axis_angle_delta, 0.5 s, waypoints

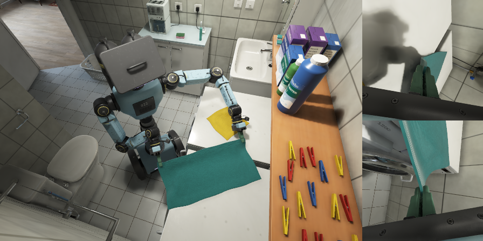R 427 -60 892, 79 -16 -59, 58 -12 81, 3. L 539 497 892, 80 -17 -58, 57 -12 82, 3. Camera 901 -129 1975, -53 26 -81, 47 88 -3

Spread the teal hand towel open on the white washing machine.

right position: 2.8 -0.9 3.6; rotation: 0.21 0.97 0.12 8.4; gripper: 0.0
left position: 2.6 -0.5 3.6; rotation: 0.21 0.90 0.37 9.9; gripper: 0.1
